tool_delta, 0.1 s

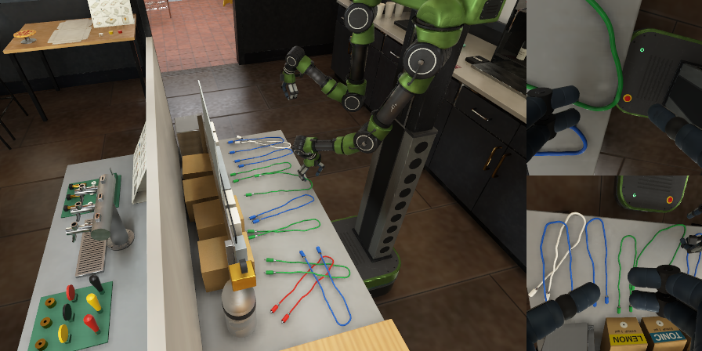R 119 878 1600, 5 98 -18, 43 -18 -88, 23, tips 0 -21 129, 12 20 130, -12 20 131. L 223 1175 1314, -1 100 0, 92 0 39, 61, tips 0 39 138, 12 -39 139, -12 -38 139. Base. Camera 1229, -1 66 75, 100 2 0

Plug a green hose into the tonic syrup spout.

R500500500500500500501t500500500i500500500m500500500 L500500490500500500499t500500499i500500500m500500500 B500500500
